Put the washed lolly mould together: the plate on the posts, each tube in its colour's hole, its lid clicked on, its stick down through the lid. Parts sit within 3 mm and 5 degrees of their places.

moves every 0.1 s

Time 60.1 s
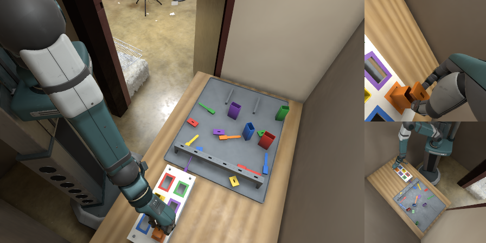C554 R480677280487594470590499457014t515526625i515567625m507544571e442543326

R499510501498498501500
R500509501
hold
hold
hold
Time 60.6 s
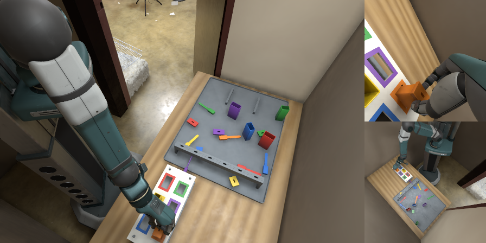C554 R480680281486594468591499459014t514526625i515567625m507544571e443545325

hold
R500501500t500502500i500499500
Rt501500500i500500501
Rt500498500i500502500
Rt500496500i500503500
Rt500497500
Rm500500501
Rm500500502
hold
R500496500m499500502
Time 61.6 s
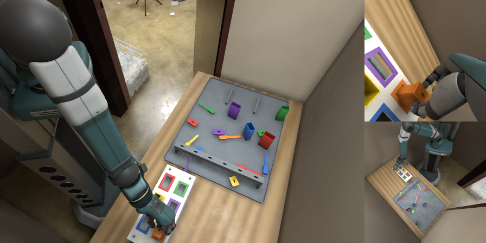C554 R480680281486594468591499459019t514523625i515570626m507544572e443546325

R500489500
R500487498505507498500t500506500i500494500m500500502
R500492496514519492500t501506500m500500501
R499497495520530487500t500506500i500493500
R498499495521535483500t500505500i500493500
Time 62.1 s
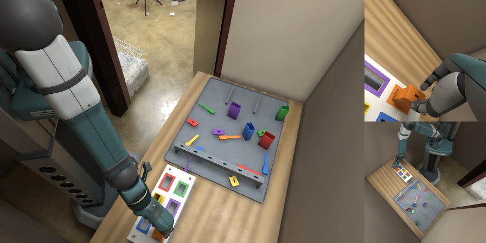C554 R480677280491599487578499438011t515528625i515565626m506543574e440542325

R496499496518537481500t500505500i501494500
R495500497515536479500t500505500i501493500
R495502498511528482500t500505500
R497506499505514491500t500502499i500498499
R499507499501504497500t501509497i501491497m500500499
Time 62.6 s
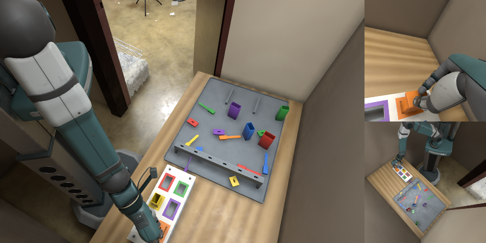C554 R479677280521598508536500407000t515535625i516556626m506543574e438543323

R500510499t500504500i500499500m500501500
R500510499i500501501m500500501
Rt498502501m500500501
R501508499i500502500
R501502499t497501500
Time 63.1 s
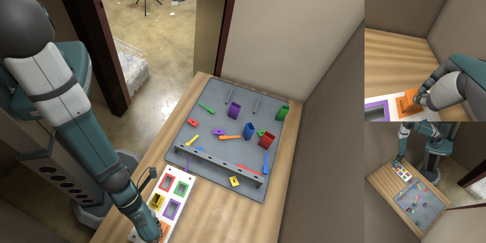C554 R479677280521597508536500407000t517538625i516555626m506544575e438543323

R501499499t497501500
hold
Rt499500500
Rt501499500
hold
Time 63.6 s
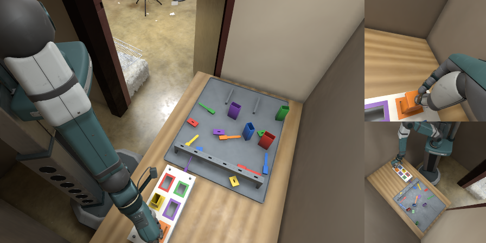C554 R479676280521597508536499407000t514539625i516556625m506544575e438543323

R506499503500499500500
R517498509501498499500
R533499517501496497500
R549502525502495495500
R560506530503496493500
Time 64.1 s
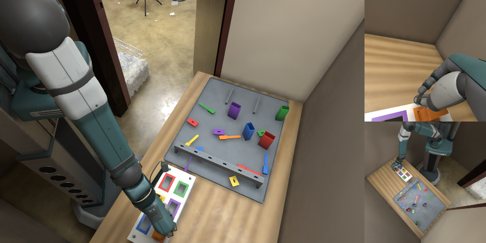C554 R492676286524596510541500409000t515538625i516556625m506544575e444544327

R565509533504497491500
R567510535505498490500
R567512536505498489500
R567514536505498489500
R567515535505498489500
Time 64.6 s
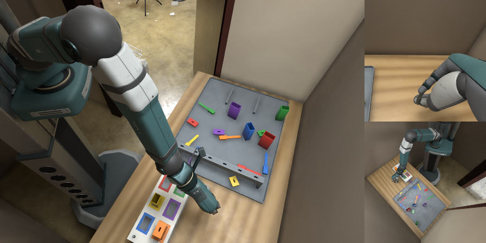C554 R527682303540590520545500411000t515538625i516556625m506544575e461556336

R565517534505498490500
R562520533505498491500
R552522528504498492500
R536522520502498495500
R520516511501499497500
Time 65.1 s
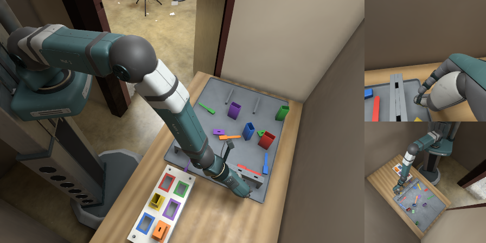C554 R556692317550582528548500412000t515538625i516556625m506544575e472575345

R508508504
R502502501
R500500500
hold
R500504499
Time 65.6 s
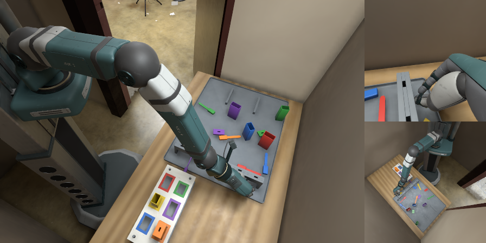C554 R558694318551581528549500413000t515538625i516556625m506544575e473578346

R500512499
R499519500
R499520500
R496516500
R490508500
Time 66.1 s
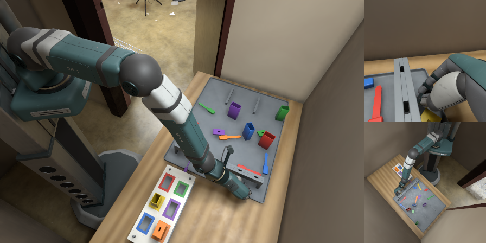C554 R557702318551581528548500413000t515538625i516556625m506544575e474586345

R486502500500501500500
R485500500
R489500500
R494500500
R500496500500500500500
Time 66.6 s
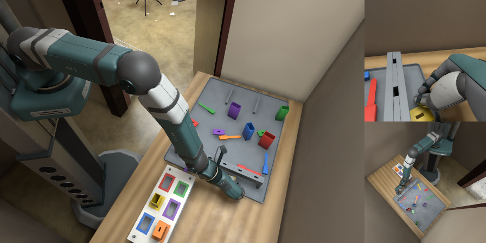C554 R552702318551581527547500412000t516538625i516556625m506544575e473583344

R504488500
R505479500
R503475500
R501480500
R501490500
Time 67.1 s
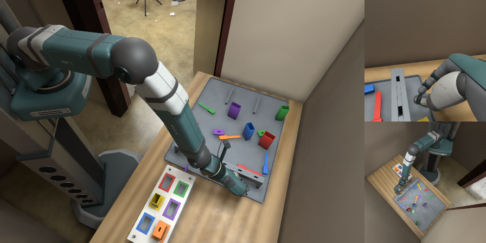C554 R553693318552581527548500412000t515538625i516556625m506544575e472575345

hold
hold
R500499501
R500497501t500494500i499506500
R500486500499498502500t500482500i499517500
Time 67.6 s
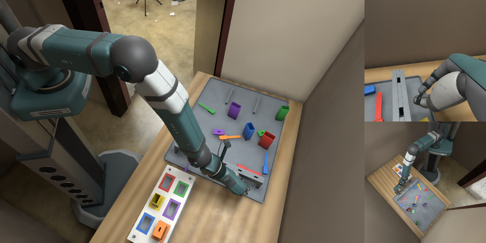C554 R553692319551581528548500412001t515535625i516559625m506544575e472574345

R501472500497496504500
R501453500495493508500
R501440502493489512500
R497437505489484515500
R492450508487480516500
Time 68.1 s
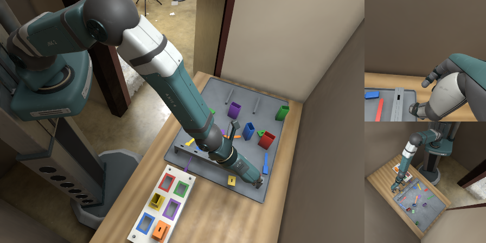C554 R552666319530592524564499423023t515520625i515573625m506544575e465553348

R490492509485477515500
R490538509485475514500
R492564509485476512500
R494564508487478509500
R494551506490484505500
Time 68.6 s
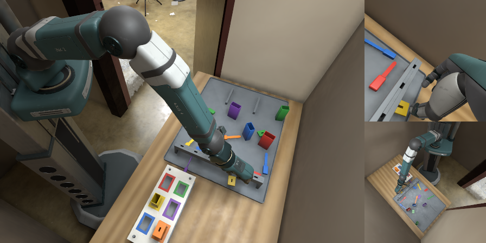C554 R546687323502600505590500456023t515520625i515573625m506544575e469561349

R495537504494490503500
R498520502497495501500
hold
hold
hold
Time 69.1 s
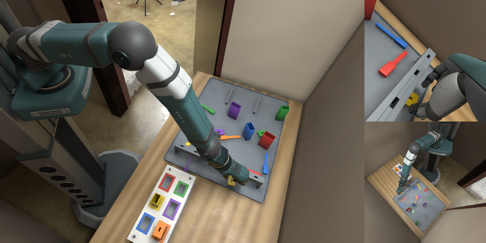C554 R545694323501600501592500462023t515520625i515573625m506544575e472569348

hold
R500507499
R500514500t500507500i500495500
R500517500
R500516500i500495500
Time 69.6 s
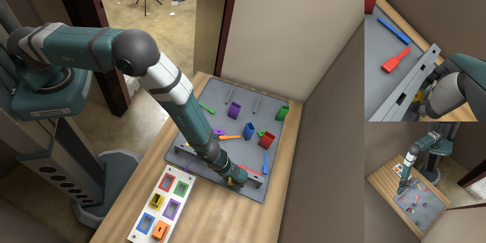C554 R545700323501600501592500462015t515526625i516569625m506544575e473573348

R500510500t500505500i500495500
Rt499500500i500495500
Rt500502499i500498499m500500499
Rt500503499m500500498
R499499499m500500497
R499493498m500500497
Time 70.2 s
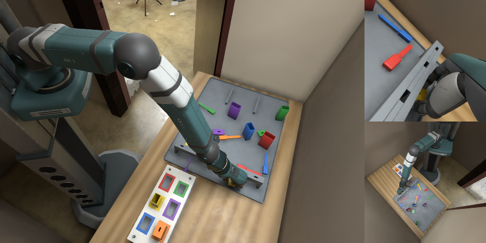C554 R545701323501600501592500461014t515527624i515568625m506544572e473575348

R498486496500501500500
R496482491500502500500
R492481486500503500500
R485479483499503500500
R476477482499503501500
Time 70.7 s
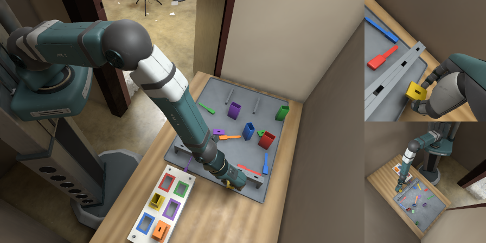C554 R540691317501600500591499458014t515527624i515568625m506544571e470566346

R459475481498503502500
R445474481496502502500
R435474481495501503500
R431476482495501503500
R428479483495502503500
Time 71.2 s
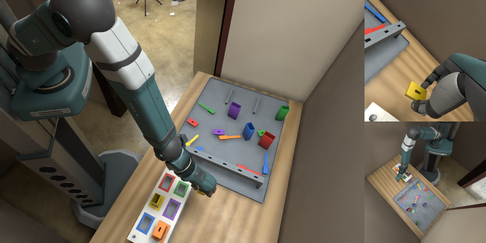C554 R510678308497600493589499454014t515527624i515568625m506544571e457546341

R427482484495503504500
R429486485495504504500
R433491486496505503500
R447500489497505503500
R464507491498504502500
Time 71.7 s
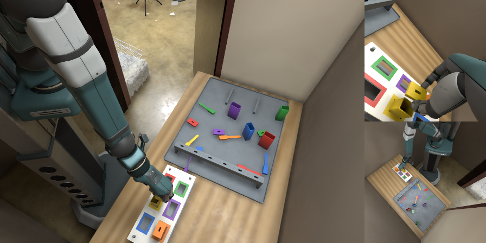C554 R478674303492599486585500448014t515527624i515568625m506544571e443535335

R481508494
R492504497500501501500
hold
hold
hold
hold
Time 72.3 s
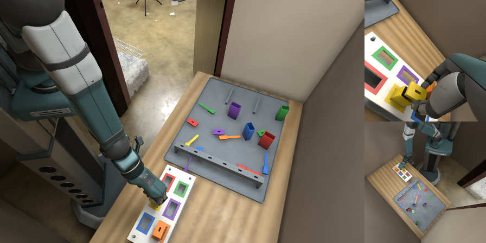C554 R474675302491599486585500447014t515527624i515568625m506544571e442536333

R500505500501502500500
R501510501502503499500
R501511501
R500509501501501500500
R500505500
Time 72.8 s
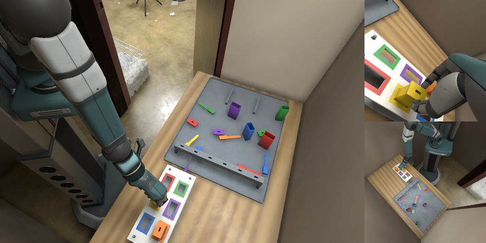C554 R475679302491599488583501444014t515527624i515568625m506544571e443540331

R500502500
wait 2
Rt500501500i500499500
Rt501500500i500500501
Rt500498500i500502500
hold
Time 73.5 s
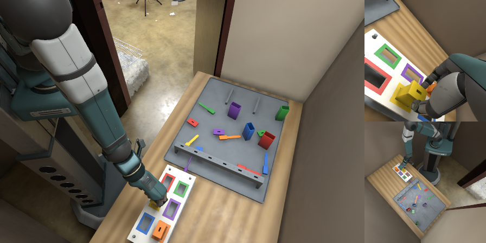C554 R475680302491599489583501444015t515526624i515569626m506544571e444540331

hold
Rt500498500i500499500m500500501
R500497500i499500500m500500502
R500491500499500499500
R500490501504508495500t501505500i500496500m500500503
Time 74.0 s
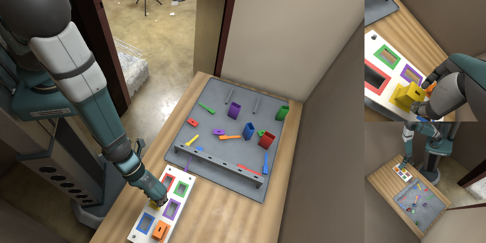C554 R475678302492599488583500444017t515524624i515570625m506543572e443539332

R500493502512522489500t500505500
R499498502517532484500t500505500i500496500
R497500500517535480500t500504500i500496500
R495501499514534478500t500504500i500496500
R495501499511532476500t500504500i500496500
